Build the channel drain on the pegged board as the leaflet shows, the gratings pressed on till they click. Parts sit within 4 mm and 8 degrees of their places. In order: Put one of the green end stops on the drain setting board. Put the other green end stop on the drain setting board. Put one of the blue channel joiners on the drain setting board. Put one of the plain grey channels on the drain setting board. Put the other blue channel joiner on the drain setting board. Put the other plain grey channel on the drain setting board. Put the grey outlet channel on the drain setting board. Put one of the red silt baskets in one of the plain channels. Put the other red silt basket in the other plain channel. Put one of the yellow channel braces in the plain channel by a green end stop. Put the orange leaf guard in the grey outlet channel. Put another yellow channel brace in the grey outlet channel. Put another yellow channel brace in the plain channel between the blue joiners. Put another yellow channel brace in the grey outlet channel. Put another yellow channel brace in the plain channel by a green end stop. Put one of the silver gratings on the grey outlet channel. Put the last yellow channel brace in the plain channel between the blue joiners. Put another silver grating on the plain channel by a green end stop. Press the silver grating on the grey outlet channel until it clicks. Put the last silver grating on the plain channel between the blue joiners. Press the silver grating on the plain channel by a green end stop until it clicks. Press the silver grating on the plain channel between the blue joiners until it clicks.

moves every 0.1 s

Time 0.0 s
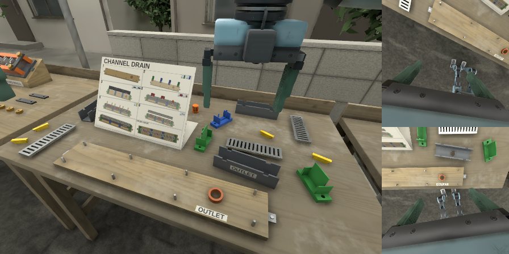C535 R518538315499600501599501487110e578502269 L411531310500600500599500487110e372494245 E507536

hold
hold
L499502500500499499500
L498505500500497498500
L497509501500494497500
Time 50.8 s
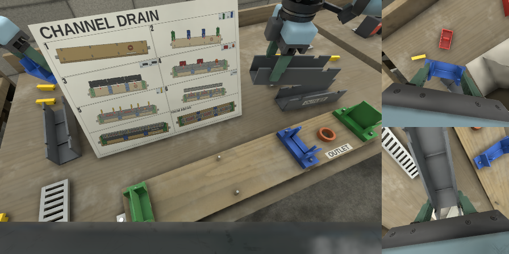C556 R548572340500600501499501400056e600517283 L396572346512597523591499458069e363535263 E500556

hold
hold
hold
hold
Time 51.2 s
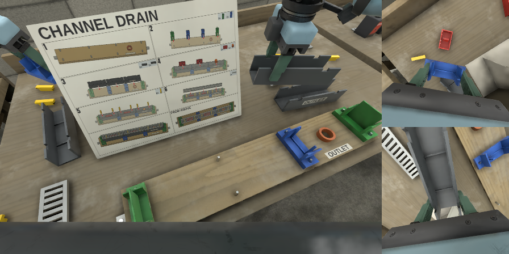C556 R548572340499600501499501400056e600517283 L396572346512597523591499458069e363535263 E500556

hold
hold
L505495486500502500500
L510491470499504501500
L513488458499505501500
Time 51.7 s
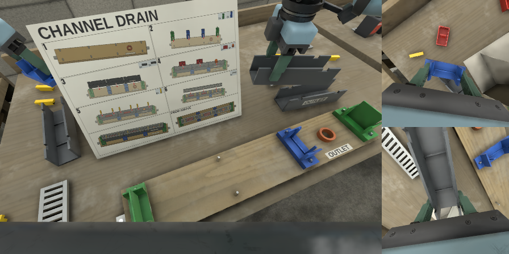C556 R548572340499600500499500400056e600517283 L397571341512597523590499456069e361535259 E500556

L515487451498506500500
L518487449498506500500
L521487449498507501500
L527487452498507501500e494494484
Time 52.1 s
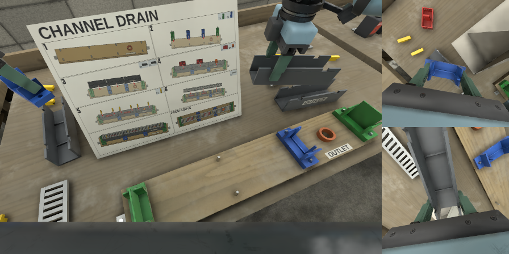C556 R548572340499600500499500400056e600517283 L406564318512597520585500447069e355535248 E500556

L532488456498506500500e497493491
L538489461498506500500e502491502
L543491466498507500500
L548492471498508500500
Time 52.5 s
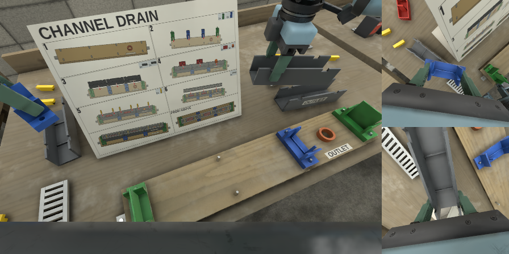C556 R548573340500600501499501400056e600517283 L422560300513598517580500440069e356531248 E500556

L551495475498508499500
L553498479498508499500
L554500483499508499500
L554504486500508499500e531488539
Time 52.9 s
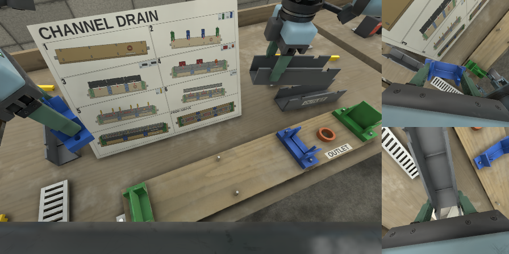C556 R548573340500600501499501400056e600517283 L444559291515598513572499430069e365527264 E500556

L554508488500509499500e536489539
L555512491500509498500e538493538
L554515493500509498500e542496536
L553517496501509498500
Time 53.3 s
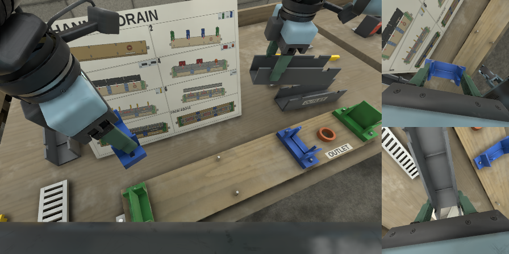C556 R548572340500600501499501400056e600517283 L468564286518598511562498421069e382523280 E500556

L554518498502508498500
L553517499502508498500
L553517499501508498500
L553517499501507498500e550506519
